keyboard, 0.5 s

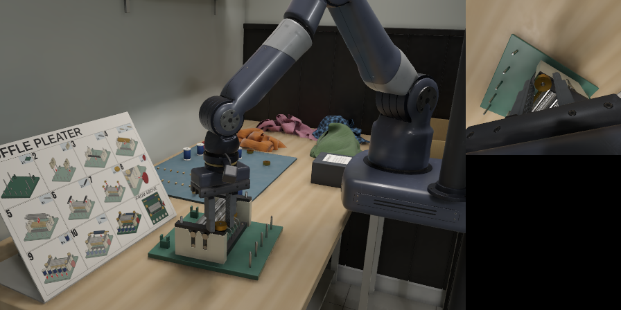R -18 406 805, 0 100 -1, -87 0 -50, 34. Base. Camera 510, 1 31 95, 100 -2 0

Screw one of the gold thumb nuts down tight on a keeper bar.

> r1 q62 x8
